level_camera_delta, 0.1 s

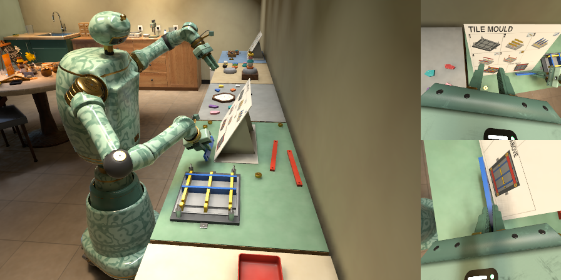R -24 598 1105, 40 75 53, 91 -39 -14, 9. L 17 318 1441, 59 76 -25, -40 0 -92, 30. Base. Camera 652, -1 45 89, 100 2 0

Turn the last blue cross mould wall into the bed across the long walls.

R484476472501514504491 L499500500 B500500500
